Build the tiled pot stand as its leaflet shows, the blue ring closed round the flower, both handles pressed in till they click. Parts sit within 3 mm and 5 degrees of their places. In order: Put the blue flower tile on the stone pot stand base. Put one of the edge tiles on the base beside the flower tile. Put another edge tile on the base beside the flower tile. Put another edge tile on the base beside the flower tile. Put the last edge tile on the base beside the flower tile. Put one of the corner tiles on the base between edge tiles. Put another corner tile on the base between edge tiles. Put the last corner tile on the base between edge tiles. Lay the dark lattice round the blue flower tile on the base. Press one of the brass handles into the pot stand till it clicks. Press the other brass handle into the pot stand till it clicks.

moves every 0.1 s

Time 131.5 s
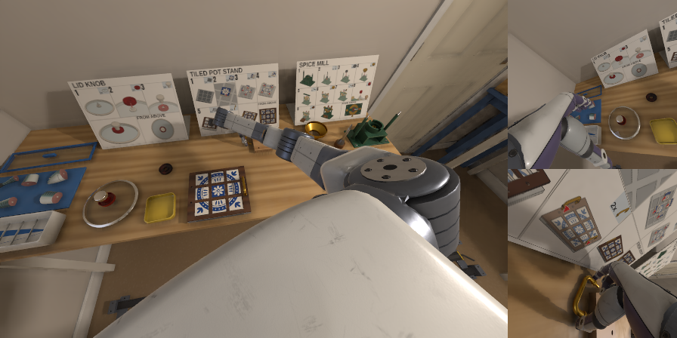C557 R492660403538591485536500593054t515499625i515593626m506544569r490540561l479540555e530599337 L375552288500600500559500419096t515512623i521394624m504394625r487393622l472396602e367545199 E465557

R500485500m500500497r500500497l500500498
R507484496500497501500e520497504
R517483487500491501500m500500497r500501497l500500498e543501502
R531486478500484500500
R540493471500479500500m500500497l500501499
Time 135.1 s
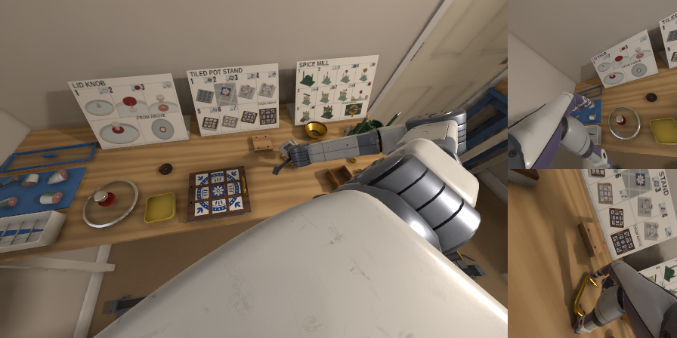C557 R539660370534592520449500586064t515493625i515600625m506544566r490541559l478541553e605571324 L375552288500600500559500419096t515512623i521394624m504394625r487393622l472396602e367545199 E465557

R500492500i500501500m500500506r500500504l500499502
R500484500500500499500m500500505r500500503l501498504
R499473499502500497500m500499504r500500502
R497467498503500494500r500500502l501499504
R495474497506500489500m500500501r500500502l500500502
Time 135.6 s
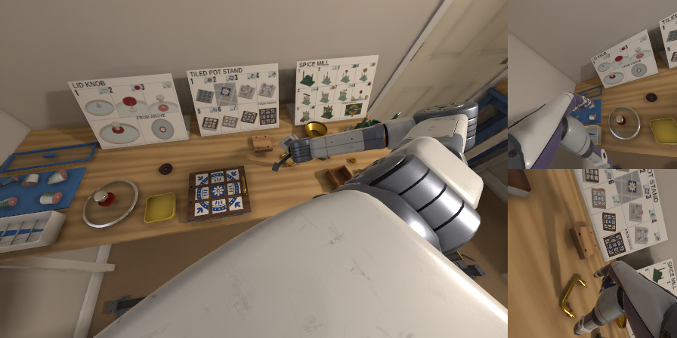C557 R539650370538590523449500586064t515493624i515601625m506543573r490541564l479539558e606567324 L375552288500600500559500419096t515512623i521394624m504394625r487393622l472396602e367545199 E465557

R493487496509500484500m500500501r500500502
R491499496510500481500
R492507496510501481500r500499501
R494515497508501485500
R495520497506500489500
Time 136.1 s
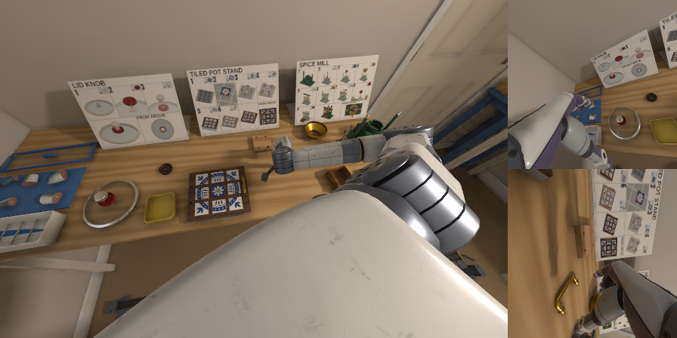C557 R536649369562570536450500587064t515493624i515601625m506543574r490540566l479539559e597585325 L375552288500600500559500419096t515512623i521394624m504394625r487393622l472396602e367545199 E465557

R498515498
R499506499
hold
R500500500500500500500
hold
hold
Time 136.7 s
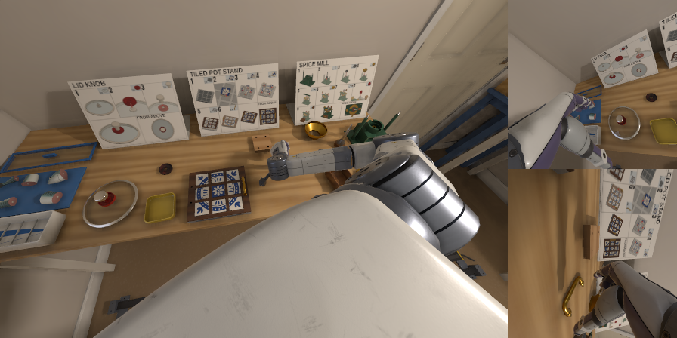C557 R536652368565566538450500587064t515493624i515601625m506543574r490540566l479539559e594589324 L375552288500600500559500419096t515512623i521394624m504394625r487393622l472396602e367545199 E465557

R500508500e497502501
R500516499e495506500
R500518499500501499500e494508499
R501516500
R500512500
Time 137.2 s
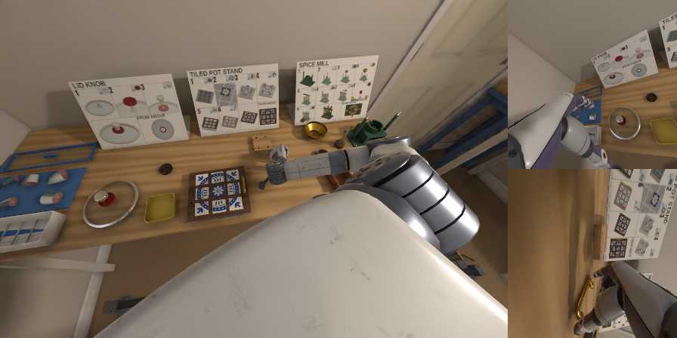C557 R536659368566565537451501587064t515493624i515601625m506543574r490540566l479539559e592592324 L375552288500600500559500419096t515512623i521394624m504394625r487393622l472396602e367545199 E465557

R500509500
hold
hold
R500500499
hold
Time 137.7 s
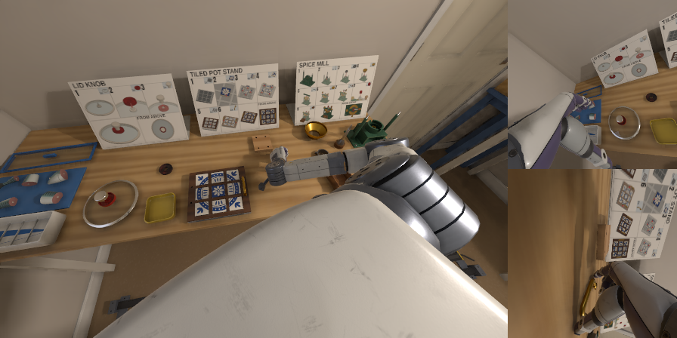C557 R536662368566565537451501587064t515493624i515601625m506543574r490540566l479539559e592593324 L375552288500600500559500419096t515512623i521394624m504394625r487393622l472396602e367545199 E465557

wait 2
Rt500511500i500489500
hold
Rt500510499i500490499
Rt500502500i500502500
Ri500497501m500500499r500500499
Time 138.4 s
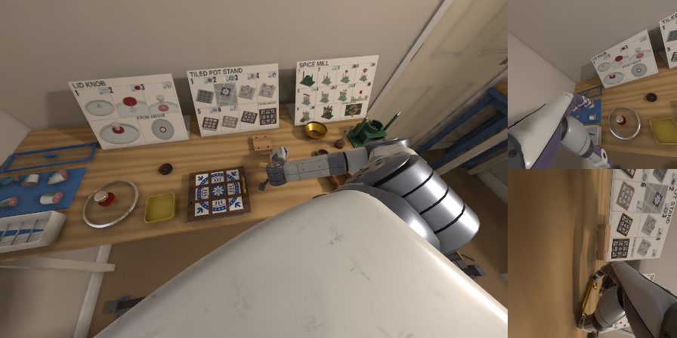C557 R536662368566565537451501587051t515501624i515592625m506543574r490540566l479539559e592593324 L375552288500600500559500419096t515512623i521394624m504394625r487393622l472396602e367545199 E465557

Rt500506501i500492501m500500497r500500497l501501498
Rt501507501i501489501
Rt501509500m500500497r500500497l501500497
R500497500t501510500i501491500m500500497r500500497l500500498
R500492500t500510500m500500497r500500497l500500498
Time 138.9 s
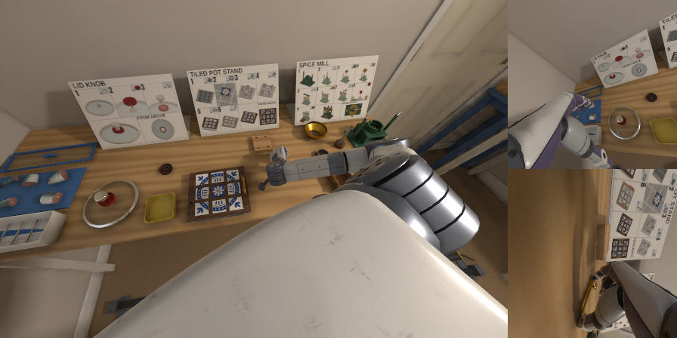C557 R536661368566565537451501587050t516502625i515591626m506543570r490540562l479539556e592593324 L375552288500600500559500419096t515512623i521394624m504394625r487393622l472396602e367545199 E465557

R500487501m500500497r500500497l500500498
R500485501m500500497r500500497l500501498
R500479500
R500469500m500500497r500501497l500501498
R497459499500500501500
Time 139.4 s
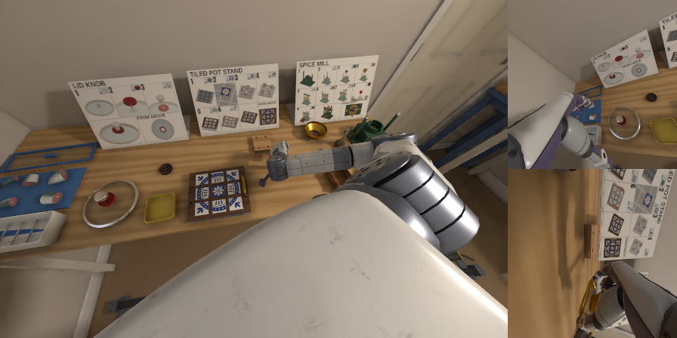C557 R536651368566566537450501587050t515502625i515591625m506543566r490540558l479541554e594588325 L375552288500600500559500419096t515512623i521394624m504394625r487393622l472396602e367545199 E465557

R493452497499501503500
R482459492496502508500m500501498r499501499l500501498
R468474486493503514500
R458489481491504518500e482516506
R455496480490505519500m500501499r500502499e478521505
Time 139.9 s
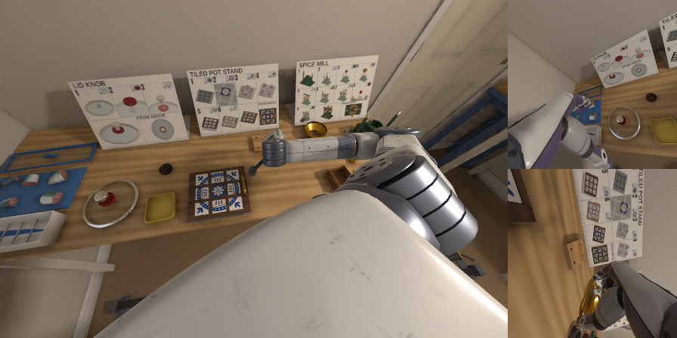C557 R523635362553580528454500589050t515502625i515591625m506544563r490541556l478542551e592587328 L375552288500600500559500419096t515512623i521394624m504394625r487393622l472396602e367545199 E465557

R455498481490505519500e478522503
R456498481491505520500
R456498480492504520500
R456499480492504520500
R457500480492504521500
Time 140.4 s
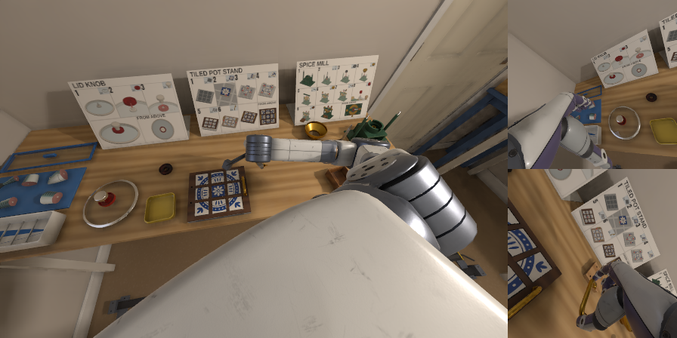C557 R501634352527596511461500592051t515502625i515591625m506545562r490543556l478542551e580599327 L375552288500600500559500419096t515512623i521394624m504394625r487393622l472396602e367545199 E465557

R457500480492505521500
R457500480492505521500e481521491
R456500479493504521500e481520489
R457500479494504521500e482521486
R457500479494505521500e482522482
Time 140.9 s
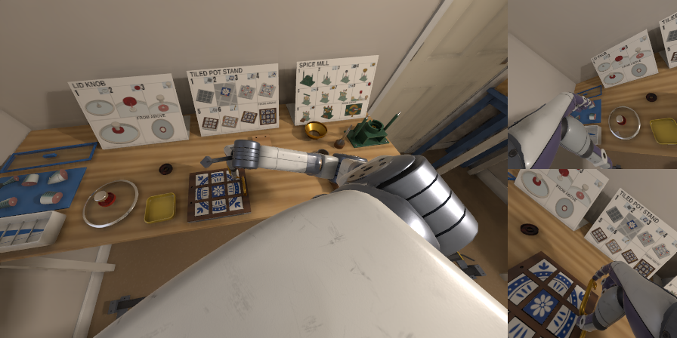C557 R474635339485599495470500595051t515502625i515591625m506545562r490543556l478542551e569611321 L375552288500600500559500419096t515512623i521394624m504394625r487393622l472396602e367545199 E465557

R457501479494505522500e483522480
R457501479495504522500
R457502479495504521500t502509501i500491501
R457502479495504522500
R458507480496504521500
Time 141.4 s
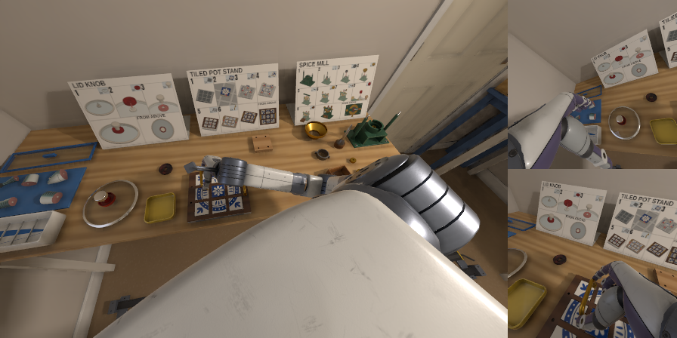C557 R452635328452587488477500597051t515502625i515591625m506545562r490543556l478542551e559622309 L375552288500600500559500419096t515512623i521394624m504394625r487393622l472396602e367545199 E465557

R461517481497504520500e487517468
R471526485498504515500e493513471
R485530492499502508500
R496524497t499509500
R501512500500500501500
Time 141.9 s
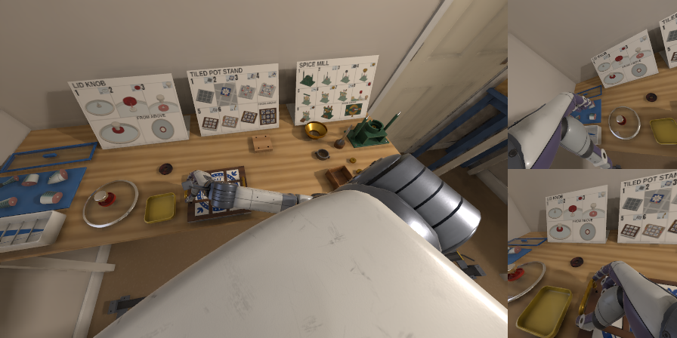C557 R437646321431571488482500598051t516502625i515591626m506545562r490543556l478542551e556628296 L375552288500600500559500419096t515512623i521394624m504394625r487393622l472396602e367545199 E465557

hold
hold
hold
hold
R500500501
R501501502
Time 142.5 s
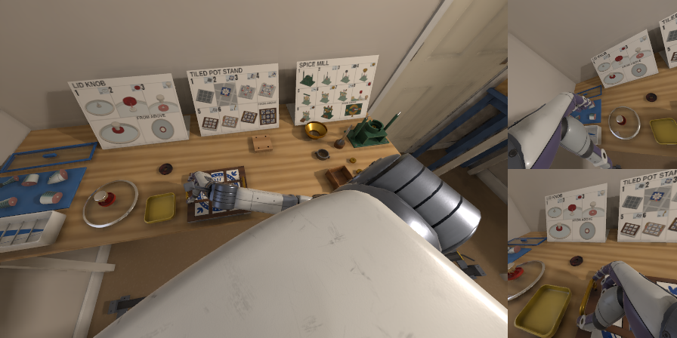C557 R437647321431571487482500598051t515502625i515591626m506545562r490543556l478542551e557628296 L375552288500600500559500419096t515512623i521394624m504394625r487393622l472396602e367545199 E465557

hold
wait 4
R500500500
R500502499501500501500
R500503499
hold
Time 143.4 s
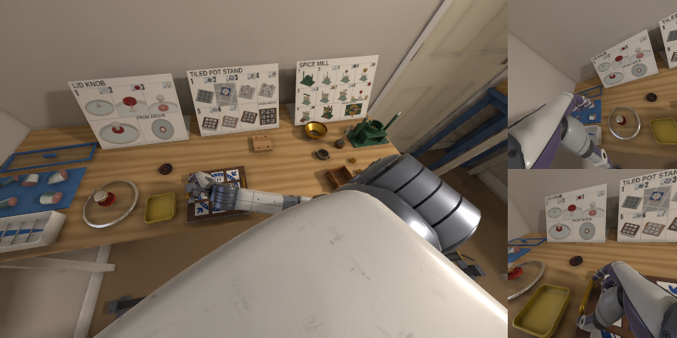C557 R437648321430571488482499598051t515502625i515591626m506545562r490543556l478542551e557628295 L375552288500600500559500419096t515512623i521394624m504394625r487393622l472396602e367545199 E465557

R500502500
R500502500
R500502500
R500503500
R500504500
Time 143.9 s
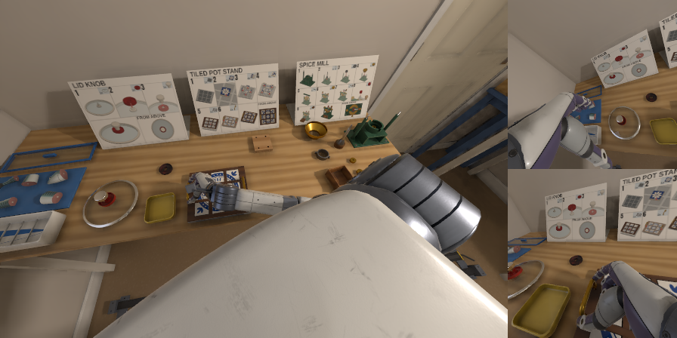C557 R437649321430570488482499598051t515502625i515591626m506545562r490543556l478542551e557628295 L375552288500600500559500419096t515512623i521394624m504394625r487393622l472396602e367545199 E465557

R500504500
R500505500
R500505500
R500504500
Rt501509501
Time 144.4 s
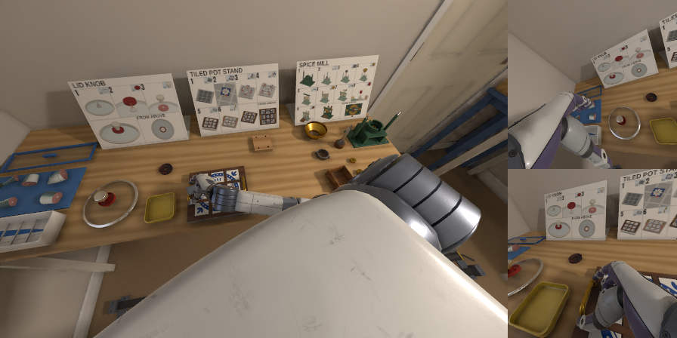C557 R437651321430570488482499598051t515502625i515591626m506545562r490543556l478542551e558629294 L375552288500600500559500419096t515512623i521394624m504394625r487393622l472396602e367545199 E465557

hold
hold
R500502500t501513500i500487500
R499504500t501514500i500486500
R499506500
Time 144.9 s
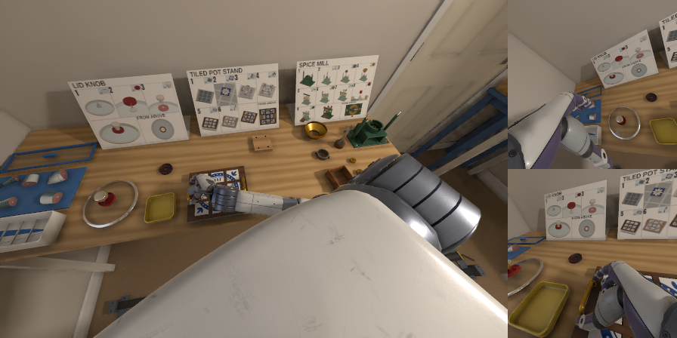C557 R437652321430570488482499598051t516502625i515590626m506545562r490543556l478542551e557629294 L375552288500600500559500419096t515512623i521394624m504394625r487393622l472396602e367545199 E465557

R499508500t500515500
R499509500
R498511500
R498513500t496514500
R498512500
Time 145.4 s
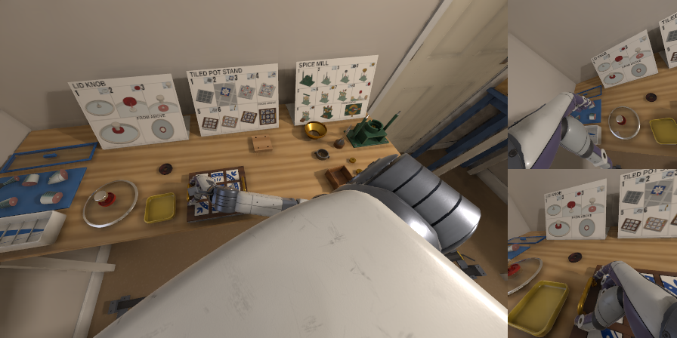C557 R436654321429570488482498598051t518502625i515591625m506545562r490543556l478542551e557629294 L375552288500600500559500419096t515512623i521394624m504394625r487393622l472396602e366545200 E465557

R499512499e499500500
R499513499
R499515500
R499500501499500499500t497514501i500485501
hold
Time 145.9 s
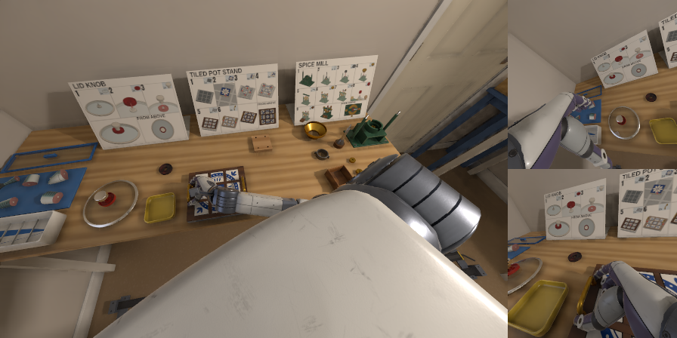C557 R436654321429569488482498598051t519502625i516591625m506545562r490543556l478542551e557629294 L375552288500600500559500419096t515512623i521394624m504394625r487393622l472396602e366545200 E465557

R497501500
Rt500515500i501486500
hold
R499502499
R499502499500500499500t500512500i501488500 L499501500
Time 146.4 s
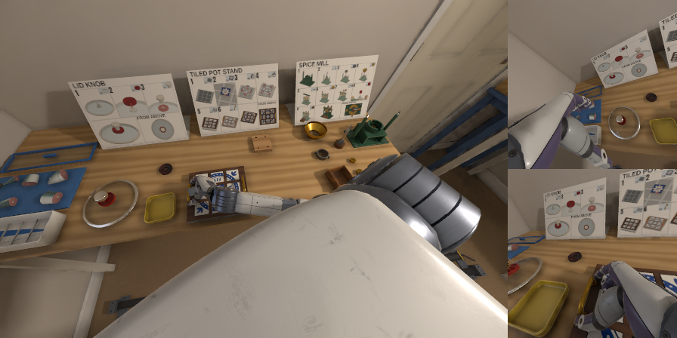C557 R436654321429570488482499598052t518502625i515591625m506545562r490543556l478542551e557629294 L375552288500600500559500419096t515512623i521394624m504394625r487393622l472396602e366545199 E465557

Rt499510501i500490501
R499501499t499509501i500491501
R499500499t499507501i500492501
R498499500m500500501
R498499500t500506500i500492500r500500501l500500501
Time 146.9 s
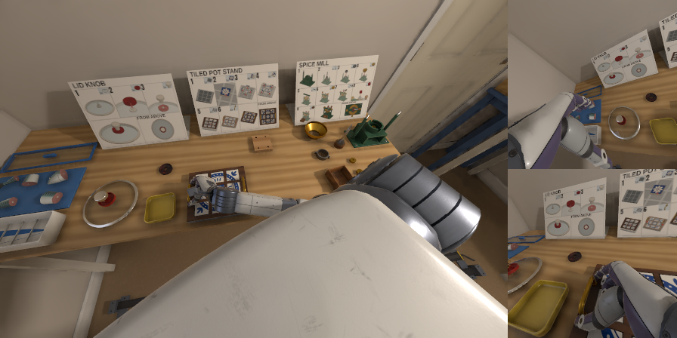C557 R436654321430570488482499598052t517501625i515592626m506545563r490543556l478542551e557629294 L375552288500600500559500419096t515512623i521394624m504394625r487393622l472396602e367545199 E465557

R499498500i500493500
R499497499t501506500m500499501
R499496499m500499502r500499501l501499501
hold
hold
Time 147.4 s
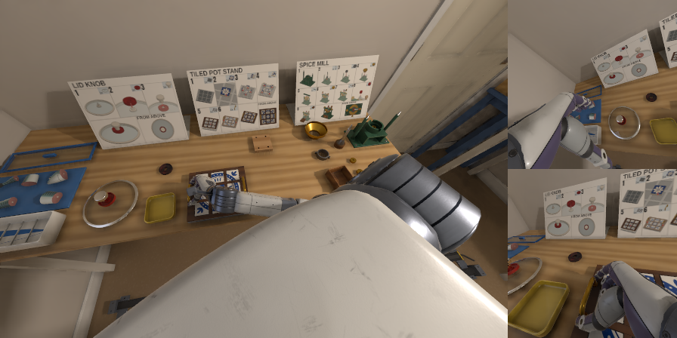C557 R436653321430571488482499598052t516501624i514592625m506544565r490542557l478541552e557629293 L375552288500600500559500419096t515512623i521394624m504394625r487393622l472396602e367545199 E465557

Rt502505501i501494501r500500501
R500498500l500500501
Rm500500501
hold
Rt501503500i501496500
Rt500501500i500499500m500500499
Rt500498500i500502500m500500499
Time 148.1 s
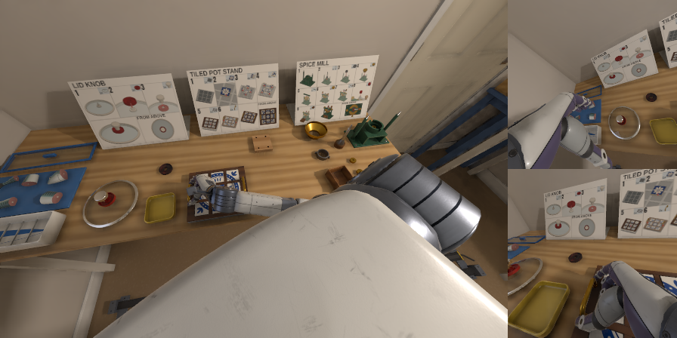C557 R436653321430570488482499598053t516501625i514592625m506544566r490542558l478541553e557629294 L375552288500600500559500419096t515512623i521394624m504394625r487393622l472396602e367545199 E465557

Rt500496500i500504500
Rt500492500i500509500m500500501r500499501
Rt499489498i501512498m500499505r500498503l501498503
Rm500500506r500498504
R500501500m500500506r500498503l500499502
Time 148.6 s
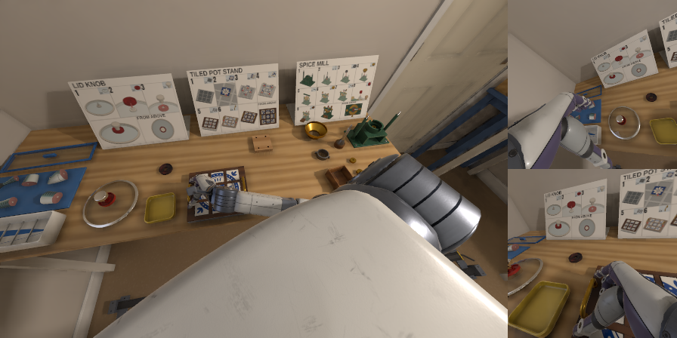C557 R436653321430570488482499598069t516489623i515602625m506544570r490540562l479539556e557629294 L375552288500600500559500419096t515512623i521394624m504394625r487393622l472396602e367545199 E465557

Rm500500504r500500502l500500502
Rm500500503r500500502l500500502
Rr500500502
Rm500500501r500500502l500500502
Rr500500502
Rl500500502
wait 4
R500496500
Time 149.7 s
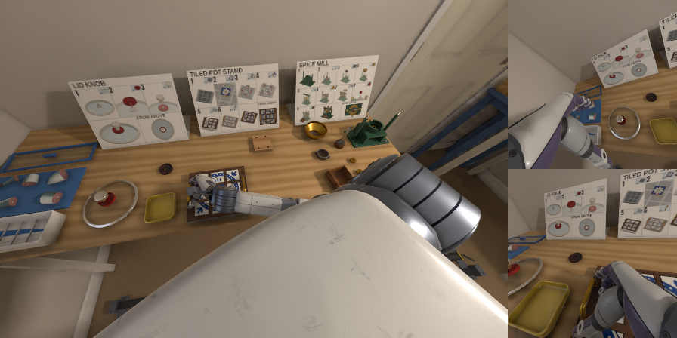C557 R436653321430570488482499598070t516488623i515602625m506544574r490540566l478539560e557629294 L375552288500600500559500419096t515512623i521394624m504394625r487393622l472396602e367545199 E465557

R500488500
R500478500
R500469501e496497512
R499461504
R497456510
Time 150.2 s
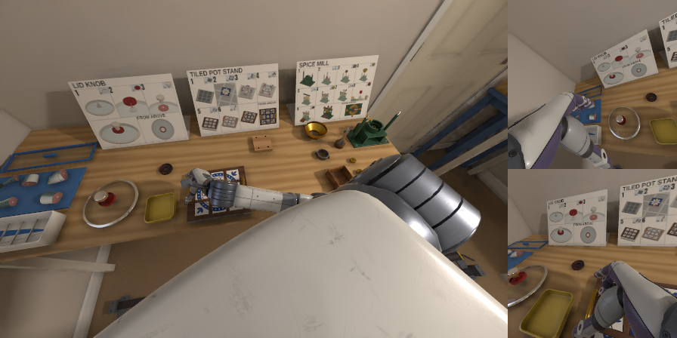C557 R436642321430570488482499598070t516488623i515602625m506544574r490540566l478539560e555628298 L375552288500600500559500419096t515512623i521394624m504394625r487393622l472396602e367545199 E465557

R496454516
R496454521e483490529
R496458523
R497466520
R497476513
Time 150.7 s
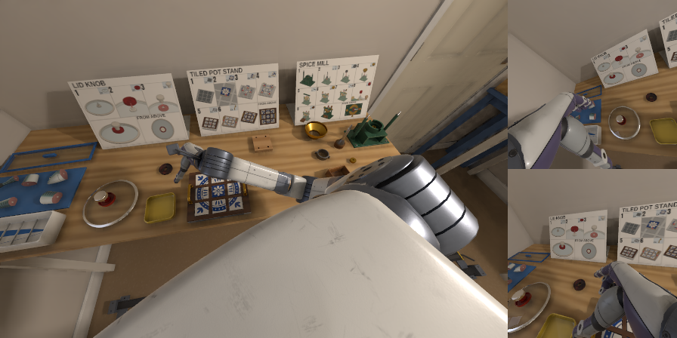C557 R434617331430570488482499598070t516488623i515602625m506544574r490540566l478539560e546623310 L375552288500600500559500419096t515512623i521394624m504394625r487393622l472396602e367545199 E465557

R499488507
hold
R500500500
hold
hold
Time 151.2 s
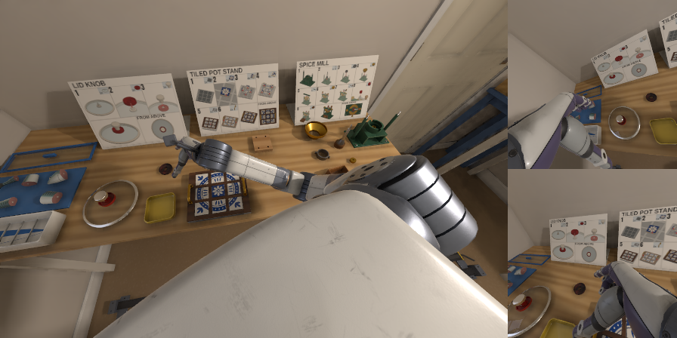C557 R434614333430570488482499598070t516488623i515602625m506544574r490540566l478539560e545622312 L375552288500600500559500419096t515512623i521394624m504394625r487393622l472396602e367545199 E465557

hold
hold
hold
hold
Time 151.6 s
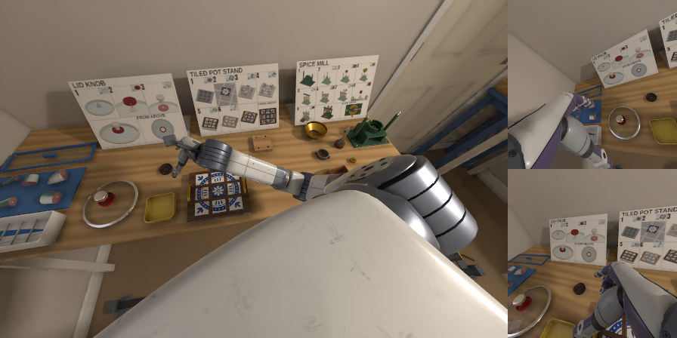C557 R434614333430570488482499598070t516488623i515602625m506544574r490540566l478539560e545622312 L375552288500600500559500419096t515512623i521394624m504394625r487393622l472396602e367545199 E465557

hold
hold
hold
hold
hold
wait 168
done
